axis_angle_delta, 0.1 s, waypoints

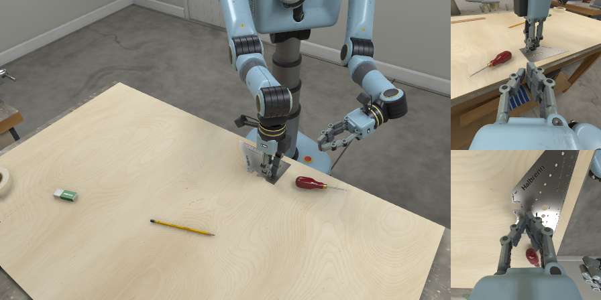R 661 -239 21, 2 -2 -100, -72 69 -2, 0. L 631 -84 61, 27 -92 -27, -96 -28 0, 3. Camera 1296 -417 738, -72 7 -69, 15 99 -5

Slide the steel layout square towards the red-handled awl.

right position: 0.7 2.1 -1.2; rotation: 0.21 0.08 0.97 3.4; gripper: 0.0
left position: 0.2 0.0 -0.2; rotation: -0.72 0.54 -0.44 0.1; gripper: 0.6
